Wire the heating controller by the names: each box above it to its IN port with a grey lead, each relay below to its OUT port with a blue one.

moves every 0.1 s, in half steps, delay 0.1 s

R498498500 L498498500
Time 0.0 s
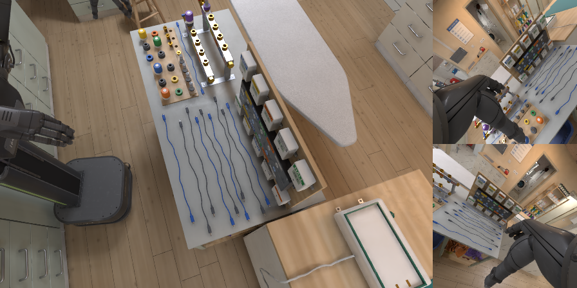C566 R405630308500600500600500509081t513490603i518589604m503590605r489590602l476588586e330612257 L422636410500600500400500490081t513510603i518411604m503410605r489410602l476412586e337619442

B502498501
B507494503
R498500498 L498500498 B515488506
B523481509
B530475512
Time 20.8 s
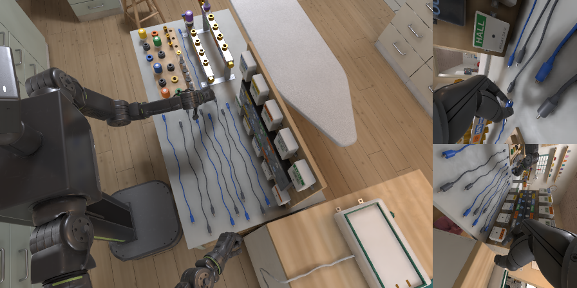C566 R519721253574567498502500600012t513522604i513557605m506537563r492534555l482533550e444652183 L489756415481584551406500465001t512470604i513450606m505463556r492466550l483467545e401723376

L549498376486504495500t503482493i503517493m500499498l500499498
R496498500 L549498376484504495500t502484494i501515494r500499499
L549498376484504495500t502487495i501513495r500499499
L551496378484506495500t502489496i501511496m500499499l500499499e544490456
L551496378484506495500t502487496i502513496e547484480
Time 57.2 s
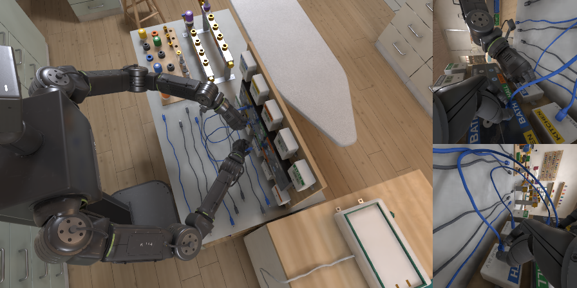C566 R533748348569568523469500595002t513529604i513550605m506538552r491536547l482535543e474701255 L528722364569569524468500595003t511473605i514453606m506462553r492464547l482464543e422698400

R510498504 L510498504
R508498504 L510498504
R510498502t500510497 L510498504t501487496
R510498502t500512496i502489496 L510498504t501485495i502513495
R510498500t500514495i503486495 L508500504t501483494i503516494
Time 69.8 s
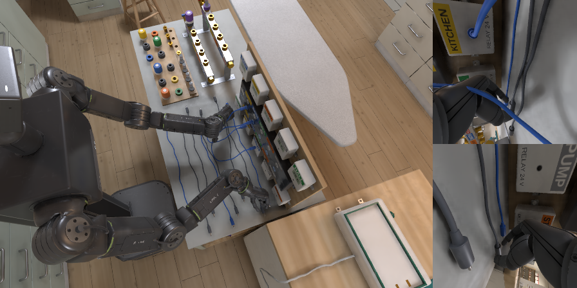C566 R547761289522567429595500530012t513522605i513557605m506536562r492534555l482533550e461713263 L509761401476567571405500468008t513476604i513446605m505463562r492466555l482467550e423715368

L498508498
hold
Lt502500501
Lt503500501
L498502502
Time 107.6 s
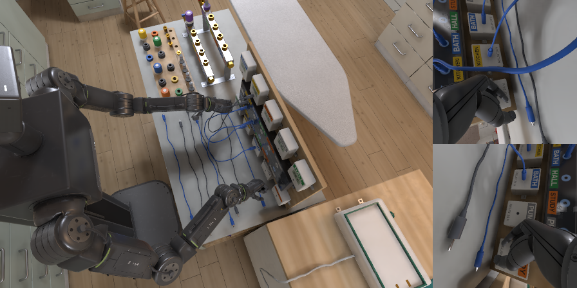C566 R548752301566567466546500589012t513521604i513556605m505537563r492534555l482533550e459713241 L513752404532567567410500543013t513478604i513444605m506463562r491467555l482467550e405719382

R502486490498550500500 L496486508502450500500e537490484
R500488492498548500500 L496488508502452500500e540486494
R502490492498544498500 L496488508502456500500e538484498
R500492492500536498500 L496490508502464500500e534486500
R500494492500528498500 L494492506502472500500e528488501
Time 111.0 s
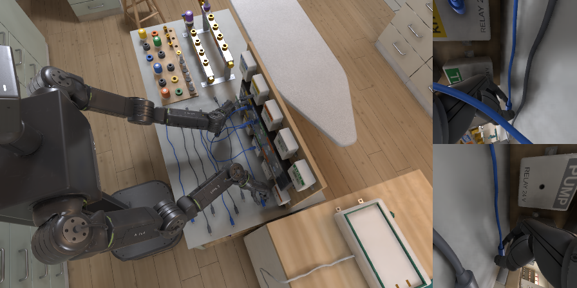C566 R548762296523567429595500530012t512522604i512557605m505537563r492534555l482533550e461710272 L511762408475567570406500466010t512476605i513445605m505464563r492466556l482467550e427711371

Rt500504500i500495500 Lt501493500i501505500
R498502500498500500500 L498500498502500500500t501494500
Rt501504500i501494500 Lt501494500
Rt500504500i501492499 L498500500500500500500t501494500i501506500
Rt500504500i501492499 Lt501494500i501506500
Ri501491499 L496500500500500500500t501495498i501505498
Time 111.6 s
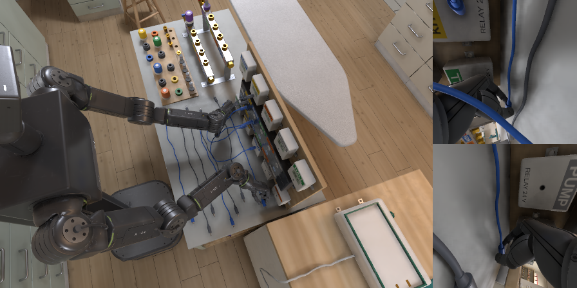C566 R548762296523566428595500530007t512526604i512554606m505537563r492534555l482533550e462710273 L511762408475566571406500466003t512471605i513447606m505464563r492466556l482467550e428711371

Rt500504500i501492499 Lt501488495i502512495m500500498r500500498l500500499
Rt500502500i501493499 L496500500500500500500t502481491i503520491m500500497l500500498
R496496496502500502500t501507498i502489496m500500499 L496494500498500500500t503479491i504521491r500500497l501500498
R494482496t502514494i503481492m500500497r500500498l501501498 L496484498i504521491m500500497l501500498
R486468495502496502500t503520491i505477489 L490472496498504500500t502487495i503515494m500500497r500500498l501499498
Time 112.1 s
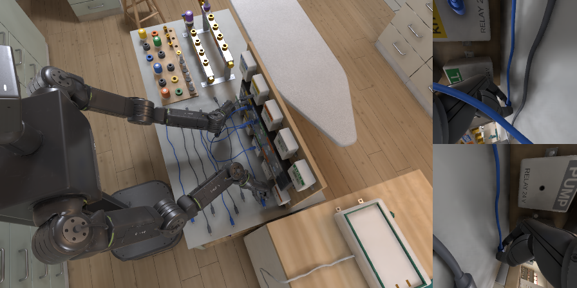C566 R548762296523566429595500530002t512529605i513550607m505537562r492534555l482533550e461710273 L511762408475567570406500466000t512469604i513449605m505463560r492466554l482467548e427711371

R476454493500488500500t502519493i503483493m500500497r500500497 L482460493500512500500t501492498i502510497r500500498
R455450486500478500500t502512496i502490496m500500497l500500498 L468456489500522500500t501492497m500500497r500500498l500500498
R435452481500470500500t502514495i502488495r500500498 L453454482500532500500t501490497i501511497r500500498l500500498
R417458476500462500500t502517494i502485494m500500497r500500498l500500498 L439458477500538500500t502487495i502513495m500500497r500500498
R405468472500456500500t502518493i503482493r500500498l500500498 L427464471500544500500t502485494i502515494r500500498l500500498
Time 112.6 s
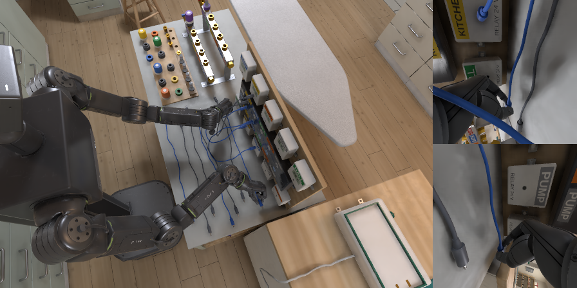C566 R543755295529567432592500540002t512528604i513549605m505537558r492534552l482533547e455716262 L507755406482567572403500476001t512470604i513449606m505463556r492466551l482467545e418716375

R397478471500452500500t503520492i504481492m500500497r500500498 L421472469500546500500t502483493i503517493m500500498r500499498l500499498
R393486471500452500500t503520492i504479491r500500498l500501498e434510373 L416480468500548500500t502481493i503518493m500499498
R391490471498452502500m500500498r500500498 L414488468500548500500t503479491i504520491
R391492471498452502500m500500498r500501498 L412492468500548502500r499499499
R391490473500452502500 L413496470500548502500t503480492l500499500
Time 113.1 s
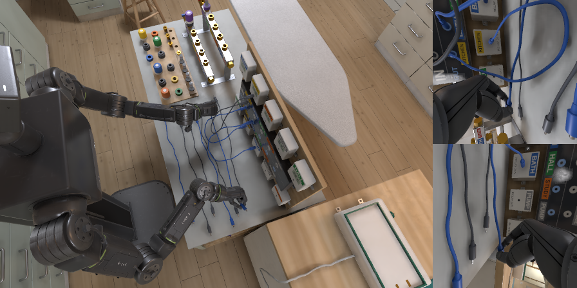C566 R523750289549567445575500566001t512529604i513548606m505537555r492534549l482534544e441721237 L493750400506567574400500508000t512469604i514450605m505462553r492466548l482466543e394721385

R391484477500452502500 L415498470500548502500
R395472487500452502500 L414498468498548500500
R404456496500452502500 L414496468498548500500e409440574
R422440509500452502500t503521492i504480491m500501499r499501499l500501499 L414492468498548500500
R447426524500452502500 L416488468498548502500
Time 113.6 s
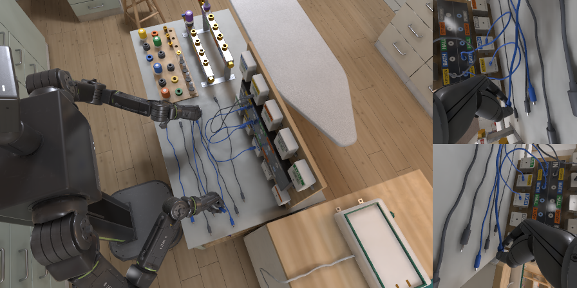C566 R503745286565567464549500587001t512529604i513548606m505537553r492535548l482535543e432714214 L476749394530567568409500541001t512469604i513450605m505462553r491465547l482465543e372714398

R474418537500450500500 L427478471498548502500
R496414546500450500500 L447464474498548502500
R512418554500450500500 L477454485498550500500
R523422561500452502500 L516454497498550500500
R529432571502452502500 L547462512500548500500
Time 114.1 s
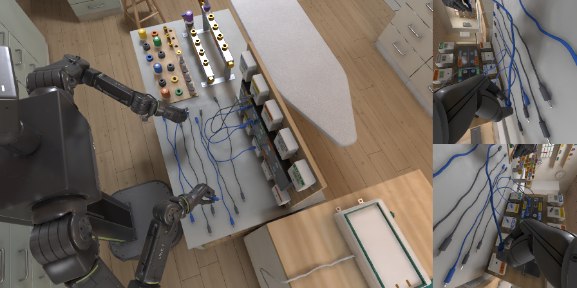C566 R497731293572567485520501598002t512529604i513548606m505538552r491536547l482536543e442704206 L464745388548568555425500566001t512469604i513450605m505462553r491465547l482465543e361696413

R535440575502452502500 L567474523500548502500
R538450578502452502500 L573484531498546502500
R537460576502454502500 L572492533498544500500
R537468576502458500500 L570496535498538498500e594428534
R544472584502468500500 L576502537498528498500e601440522
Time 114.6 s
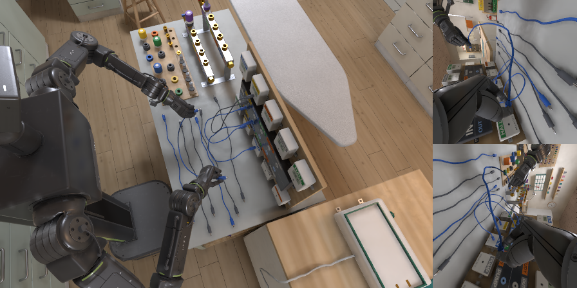C566 R504718310572568512483501599002t512529604i513548606m505538552r491536547l482536543e459698212 L476739389564569533455500589001t512469604i513450605m505462553r491465547l482465543e376681425

R548476594502478500500 L584504540500518498500
R557484604 L594510538
R561492611 L600516534
R567508607 L599522524
R570524597 L597528518
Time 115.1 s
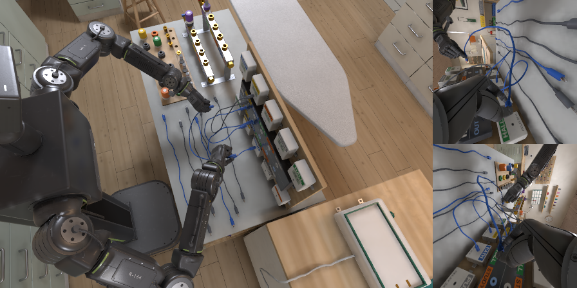C566 R514715330569568523469500595002t512529604i513548606m505538552r491536547l482536543e471697229 L494741396569569523468500595001t512469604i513450605m505462553r491465547l482465543e394676426

R571532577 L587528512
R569534559 L572528507
R558528539 L556524504
R547520526 L540520500
R531512515 L524512499
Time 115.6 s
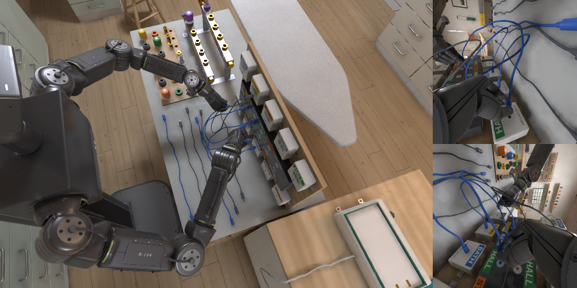C566 R528721346569569523468500595002t512529604i513548606m505538552r491536547l482536543e477696247 L512747400569569523468501595001t512469604i513450605m505462553r491465547l482465543e407687418

Lt503484494i503515494r500499499
Rt503516494i503485494r500501500 Lt502490497i501509497
Rt502510497i501491497 Lt502491497
hold
hold
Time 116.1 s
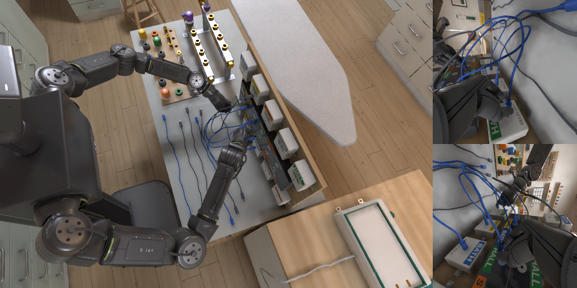C566 R532722348569568523468500595002t513529604i514549606m505538552r491536547l482536543e478696250 L515749400569569523468501595002t513470604i513449605m505462553r491464547l482465543e410689415

Rt502510497
hold
hold
L498496496
hold
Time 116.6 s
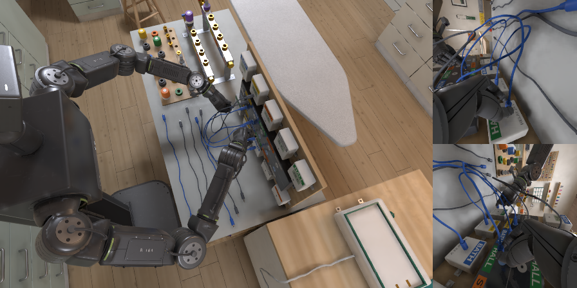C566 R533722348569568523468500595002t513529604i513549606m505538552r491536547l482536543e478696250 L515749400569569523468501595002t513470604i513449605m505462553r491464547l482465543e410689415

hold
hold
R504496502 L504498500
R508496508 L510500502e518500491
R512496507 L514500503
R512496505 L514498503
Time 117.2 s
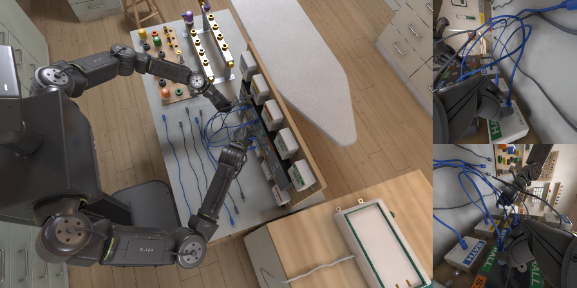C566 R533722348569568523469500595002t514529604i513549606m505538552r491536547l482536543e478695251 L515749400569569523468501595002t513470604i513449605m505462553r491464547l482465543e411689415

R510498504 L512498503
R510498504 L512498501
R510498502 L510498504
R512498499t499510497 L510498504
Rt499512496i502488496 Lt500488496i502511496
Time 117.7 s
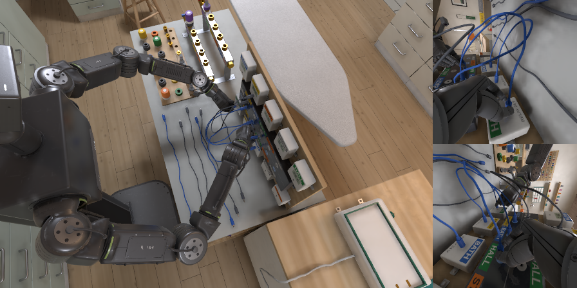C566 R535722350569568523468500595002t515529604i513549606m505538552r491536547l482536543e479694253 L518749401569569523468501595002t514470604i513449605m505462553r491464547l482465543e413689413

R510500500t499514495i503486495 Lt499486495i502514495
Rt499516494i503484494 Lt499484494i503516494
Rt499518493i503482493 L506500502t499482493i503517493
Rt499519492i502480491 Lt500480492i504519492
Rt499520492i502479490 Li504520492
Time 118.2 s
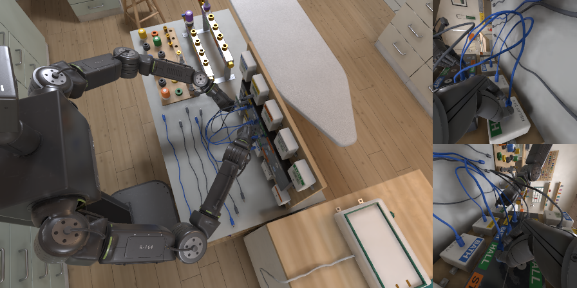C566 R536722350569568523468500595001t515530604i515549606m505538552r491536547l482536543e479694254 L519748401569569523468501595001t514469604i513450605m505462553r491464547l482465543e414690412

Rt499519492i500478490
R504502498504498492500t500524489i502473486 L504500502504500492500t501475488i505525488
R504502496507494480500t501525488 L502502502507502480500t501474487i505526487
R506504494513490469500i505472486 L502504502511502468500
R506504494514488463500 L502504502512502461500
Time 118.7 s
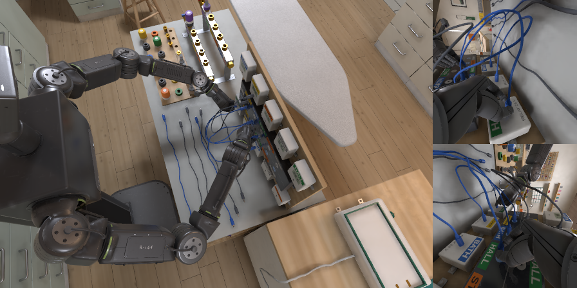C566 R536722350571566525467500595001t514531604i514549606m505538552r491536547l482536543e479694253 L519749401571566523469501595000t513469604i513450605m505462553r491464547l482465543e413691412

R506506494514488461500 L502504502512502461500
R506504494514490463500 L502504502512502463500
R510504496511492469500 L506502504511502471500
R514502497 L512502505507500482500
R518500499 L516500507
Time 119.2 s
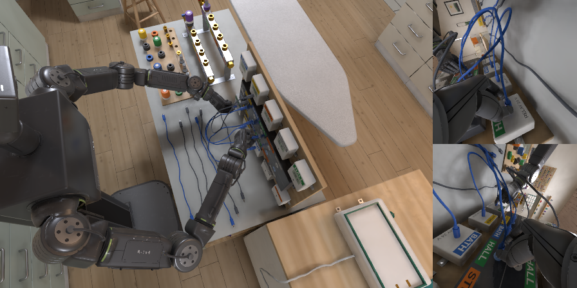C566 R536722349582546535461500592000t515531603i514550606m505538552r491536547l482536543e476698248 L519749401585547525471501596000t514468604i514450605m505462553r491464547l482465543e407702406

R522498501 L518500507
R522498501502500498500 L520496509
R522496501t498522489i505471484 L520494509
R522498501
R518500503t499522490i505470484 L514498503
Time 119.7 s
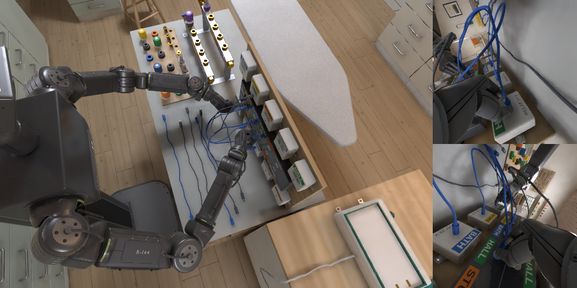C566 R537722349583541538459500591000t517533603i514551606m505538552r491536547l482536543e476697248 L520749402587542526471500596000t514468604i514449605m505462553r491464547l482465543e408704404

R516502503 L514500503
R516502501
L512500505
R518502499
hold
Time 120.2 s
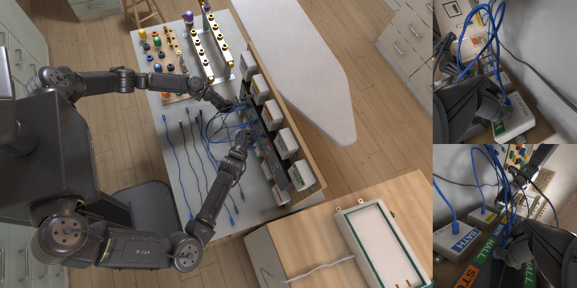C566 R537722350583541538459500591000t518534602i513551606m505538552r491536547l482536543e476697248 L520749402587541526471500596000t514468604i514449605m505462553r491464547l482465543e408704403

hold
R516502499500502502500t497519491i505470485 L512498503t500477489
R506502500496502510500t498510496i502485495 L506496500496500510500t500488496i501513495
R496500498491502520500t500499500i499500500 L498496494493500520500t500501500i500500501e506460538
R488502495487500529500i500501500 L490496490491500530500i500499500
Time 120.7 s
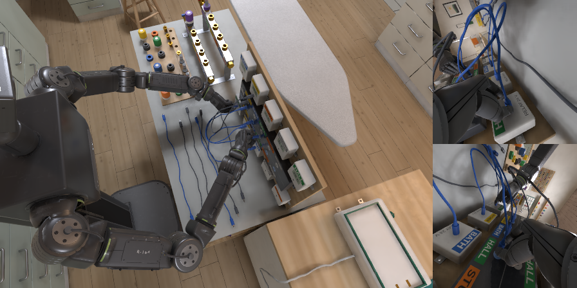C566 R537722350582543537459500591000t518533602i513552606m505538552r491536547l482536543e477697248 L520749402586544526471500596001t514469604i514449605m505462553r491464547l482465543e408704404

R482502493485500533500t500499500i500501500 L479498489490500534500t500501500i500498500
R476500491486500535500t500499500i501501500 L473500489490500536500t500500499i500497499
R474496491485500533500t500498500i500503500 L469498489490500534500t501501499i500496500
Rt500497500 L478496493493500524500i500498500
R490496494495500512500i500502499 Lt500502500m500500501r500500501l500500501
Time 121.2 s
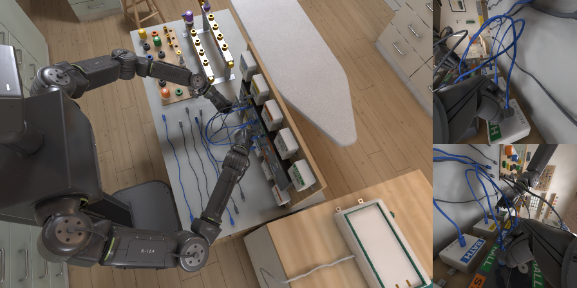C566 R534723348570564531459500591004t518530603i513555607m505538552r491536547l482536543e479693248 L516750400574564522471500596006t514472604i514445605m505462553r491464547l482465543e410693413

Rt498497501i500500499m500499504r500500503l500499501 Lt499503501i499501500m500501505r500501503l500502502
Rt496497501i500499499m500498506r500498505l500499503 Li499500500l501503503
R498498498t495497502m500499506r500499503l500499504 Li499500500m500500505r500502505l500501503
Rt496497501m500498504r500498505l500499503 Lm500499503r500500504l500500502
R496498498500506498500t498503501i500495500m500500505r500499505l501498505 L496496496500498498500t500495500i500505500m500500505r500501505l500500504
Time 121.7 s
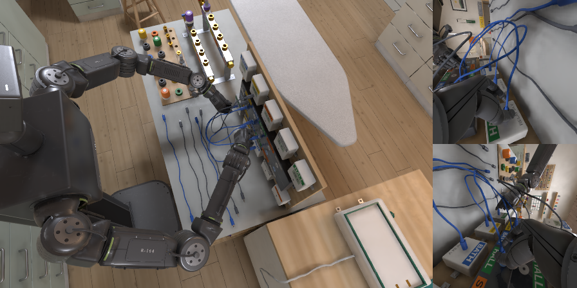C566 R533723348568567530459500591007t515526604i513556605m505536557r491535551l481534545e480692248 L516750400571567521471500596009t513475604i513445605m506463557r491466550l482467546e411690414

R496498498500516498500t499505500r500499504 L496496496502494496500
R496498500502520498500i500495500 L498496496t499495500i500506500
R496498500500516500500t500505500i501494500 L498496498502494500500t499495500i500506500r500500501
R498498498500508500500t500505500 Lt500496500i501506500
R498498498t500505500i501494500 L498496498500498500500t500495500i501506500
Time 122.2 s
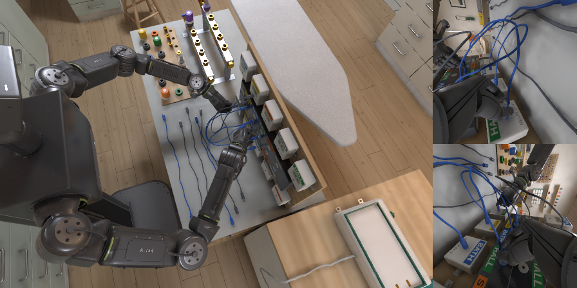C566 R533723348571566524468500595000t513531605i514549606m505536562r491534556l482532550e479694249 L515749400571566524468500595000t512469605i513452606m506463562r492466555l482467550e410690415

Rt500502499i500497499 Li500502500
Rt500506497i501492497m500500499r500500499l500501499 L498498498500500500500t501494498i501507498r500500499
R500498500t501510496i502488495m500500497r500500497l500500498 L502498500500500502500t501491497i502511496m500500497r500500498l501500498
R504496500500500502500t501511496l501500498 L506498500t501491497r500500497
R508494502t500507498i500494498m500500497l501500498 L508496502
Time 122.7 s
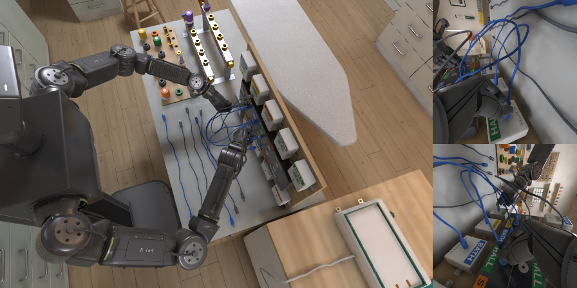C566 R533723348571566524468500595000t513532604i514547605m505536561r491534555l482533549e479694249 L515749400571566524468500595000t513467605i514454606m506463562r492466555l482467549e410689415

R512492501t500505498i500495498m500500497r500500498l501500498 L512496503t500490497i501511496m500500497r500500498l500500498
R518494503t499507498i500494498r500500498l500500498 L516496505t500488496i501512496r500500498
R522496505i501493498m500500497r500500498 L522496507t501487496i502514495m500500497r500500498l500500498
R524500505t499508498r500501498l500501499 L524496507t500486495i502515494m500500497r500500498l501499498
R526502505m500501498l500501499 L526496509i502515494r500500498
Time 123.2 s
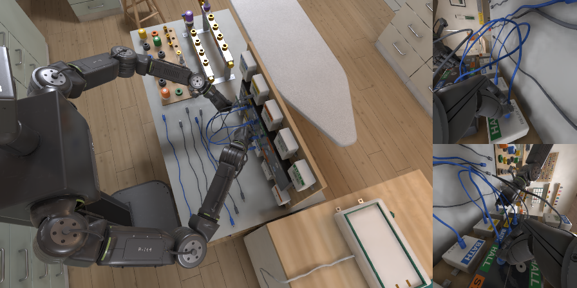C566 R534722349570567524468500595000t515532604i514547605m506536556r492534551l482533546e480693251 L516749400570567524468500595000t515467605i515455606m506463557r492467551l482467546e412690414

R528502503t497507498i501492497 Lm500500498r500500498l500499498
R528504501t497506498m500501500 L522498507m500500498r500499498
R526506499m500500501
hold
hold
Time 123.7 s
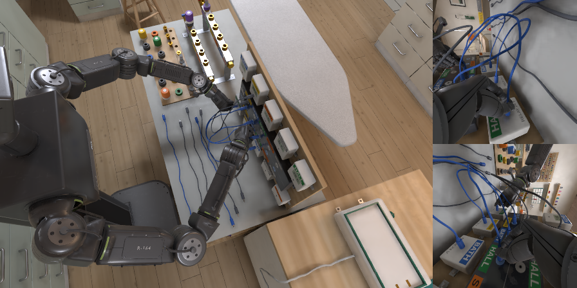C566 R534722350570567524467500595000t518534604i514548605m506537556r492534550l482534545e480692252 L518749401570567524468500595000t518465604i518457606m506463553r492466548l482466544e414691412

Lm500499499r500499499l500499499
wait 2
R518506491
R509504486
R509504486
hold
R514504495
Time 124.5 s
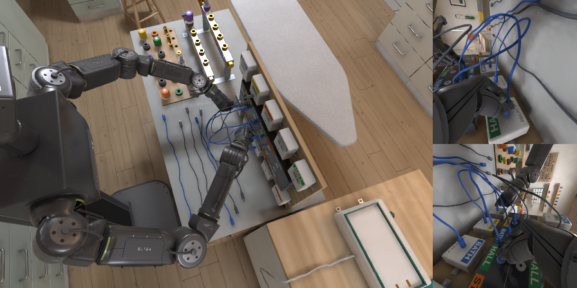C566 R534722348570567524468500595000t516533604i514548605m506537556r492534550l482534545e480693251 L518749401570567524468500595000t518465604i518457606m506462552r492465548l482465543e414691412

R520504501t499507498i501492498
R524504503
R528502503t500508497i501493498
R530502503t498508497
hold
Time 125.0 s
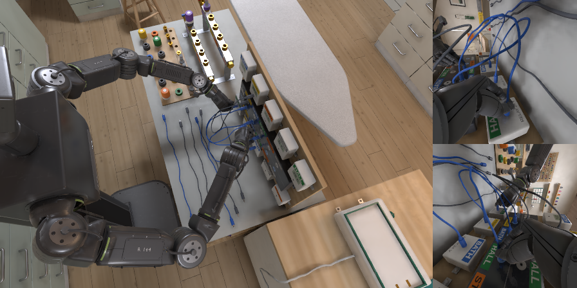C566 R535722348570567524468500595000t516532605i514547605m506537556r492534550l482534545e480692251 L518749401570567524468500595000t518465604i518457606m506462552r492465548l482465543e414691412

hold
R522508497
hold
hold
R512506497 L506498500t496486494i498515493r499499499
R502504496m500500501l500500501 L496496496
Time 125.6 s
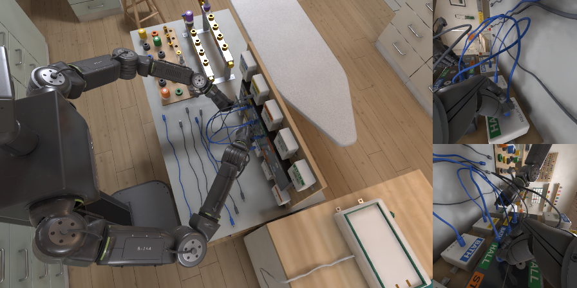C566 R535721349570567524468500595000t516532604i515547605m506537556r492534550l482534545e480692252 L518749401570567524468500595000t518465604i518457606m506462552r492465547l482465543e414691412

R494504496r500500501 L490496494t497486494i499515493
R488502495 L486494491
R488502495 L486492491
Rt500509497i501491497
Rt501510497i501490496m500500499r500501499l501500499
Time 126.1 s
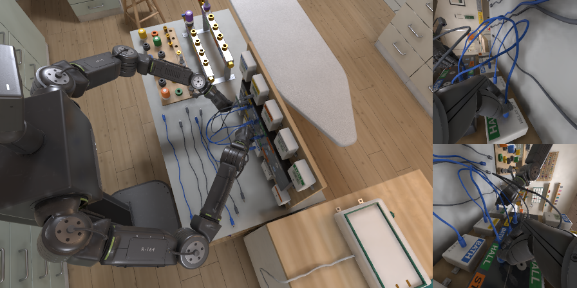C566 R535722349570567524468500595000t514532604i514547606m506537557r492534551l482534546e479693250 L517750400570567524467500595000t515464604i514458605m506462552r491464547l482465543e411690414

Rt502511496i502488495
Rt500512495i502488495m500500498r500501498l500501498
Rt500514495i502487495m500500498
Rt501511496i502489496m500500499 L490490494t499489495i502512495m500500501r500500501
R490496494t501503498i501497498m500500502r500500502l500500501 Lt499499498i501502498m500501504r500501503l501502502
R486492493t500493500i500506500m500498504r500498505l501498505 L488488495t498510500i499490500m500500505r501502507l500501504
R479484489t500490500i499510500m500499506r500499504l500499503 L486486495t498514501i498486501m500502507r500501505l500501504
